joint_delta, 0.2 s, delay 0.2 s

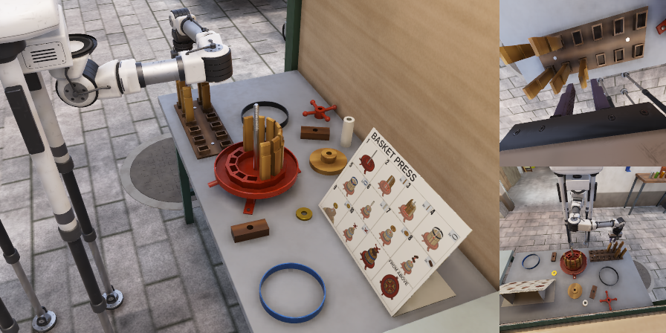R joints 14 93 -92 112 92 -87 98, 585 306 937, -1 0 -100, 0 -100 0, 30. Torso joints 680. Base. Camera 292 -1204 1798, 25 72 -64, 94 -34 -1

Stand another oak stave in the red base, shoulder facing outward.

R498492475505482520499500 T498
